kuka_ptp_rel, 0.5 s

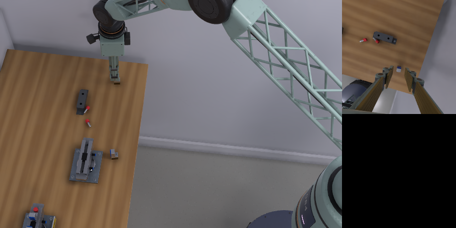R joints 30 60 77 0 44 -39, 842 -474 87, 0 0 -100, 16 -99 0, 44. Torso joints 273. Base. Camera 635 586 1645, -1 -50 -87, -99 -9 6

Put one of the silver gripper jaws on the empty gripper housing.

PTP_REL {A1 -0.09, A2 1.89, A3 0.34, A4 -0.69, A5 -2.39, A6 0.61}
